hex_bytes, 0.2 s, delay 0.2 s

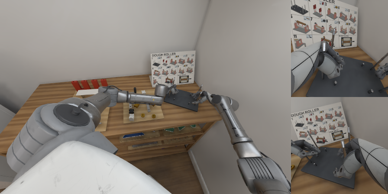R 368 608 540, -66 71 26, 37 0 93, 50, tips 13 18 134, 25 84 135, 6 84 136, -11 84 132. L 257 622 630, 72 70 1, 2 0 -100, 0, tips 19 -47 126, 27 -52 135, 6 -44 131, -11 -51 131. Base. Head 36 47. Camera 690, 0 73 68, 100 0 0

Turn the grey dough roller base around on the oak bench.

8077F87FE800800800855800800800800800800800800800800800800800800800800800800FFF8147AB7EE7F183A7F27FF81E7F5800800800800800800800800
